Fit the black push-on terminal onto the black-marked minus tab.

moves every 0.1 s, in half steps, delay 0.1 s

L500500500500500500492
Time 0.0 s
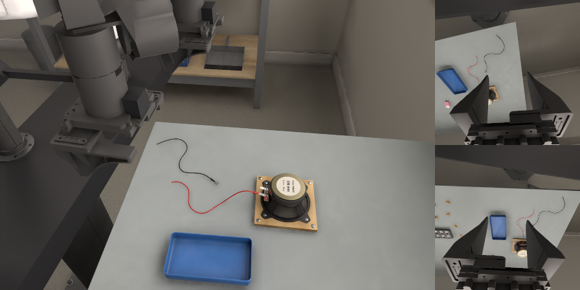C545 R455589334501600500524500597075 L479589395500600499524501597075

L506512492499504496500
L517530482498510492479
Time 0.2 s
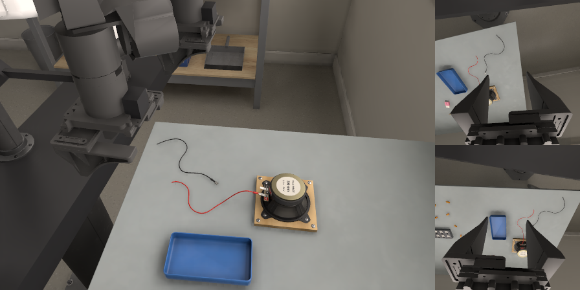C545 R455589334501600500524500597075 L479590395501600499525501597067

L531548465493518485500
L539562452489524480486
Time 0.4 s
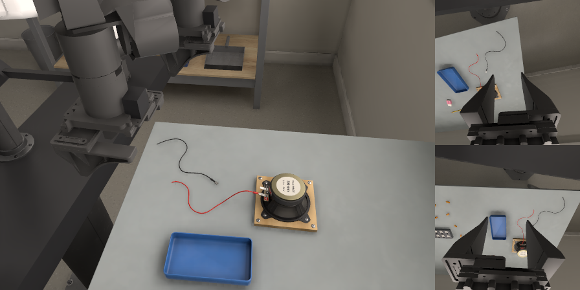C545 R455589334501600500524500597075 L481592393503600497528502596053

L544570440486526477500
L543572438486526475485
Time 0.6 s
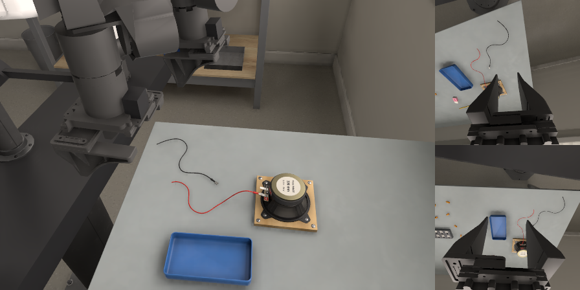C545 R455589334501600500524500597075 L486599386512599490538505593039

L539570437485526473500
L534570436486526471495
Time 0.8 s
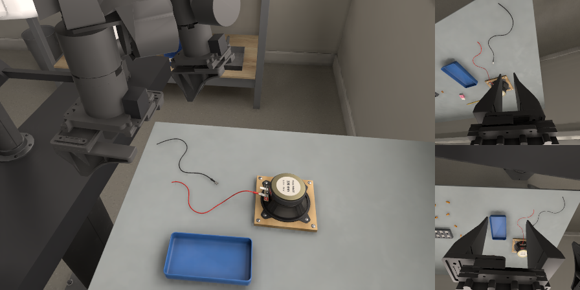C545 R455589334501600500524500597075 L489603382518597485543506590024

L530570438486526471500
L529570440486526471500
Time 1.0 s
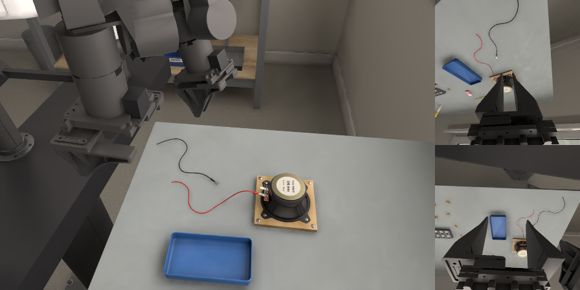C545 R455589334501600500524500597075 L492609375526594478551506586019

L525576441486526471500
L519582443486526471500
